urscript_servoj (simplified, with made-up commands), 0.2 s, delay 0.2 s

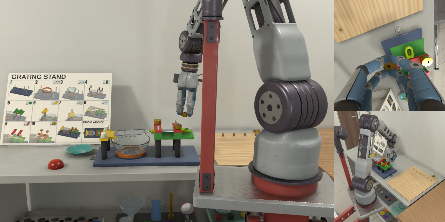R joints -35 20 118 6 39 -144, 660 287 992, 1 9 -100, -100 9 0, 0, tips 19 -6 146, 18 6 145, -18 6 145, -18 -7 145. Torso joints 428. Base. Camera -589 170 1281, 96 14 -22, 15 -99 0
servoj([-0.6053, 0.3473, 2.0534, 0.1037, 0.6832, -2.5210])
rq_move(255)
set_thumb([0.019, -0.006, 0.146])
set_index([0.018, 0.006, 0.145])
set_middle([-0.018, 0.006, 0.145])
set_ring([-0.018, -0.007, 0.145])
set_torso([0.428])
set_base([0.000, 0.000, 0.0000])

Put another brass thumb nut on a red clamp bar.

servoj([-0.6868, 0.3434, 2.0574, 0.1047, 0.6919, -2.5471])
set_thumb([0.018, 0.000, 0.143])
set_index([0.018, -0.005, 0.141])
set_middle([-0.018, -0.004, 0.141])
set_ring([-0.018, 0.003, 0.141])
set_base([0.000, 0.000, -0.0001])
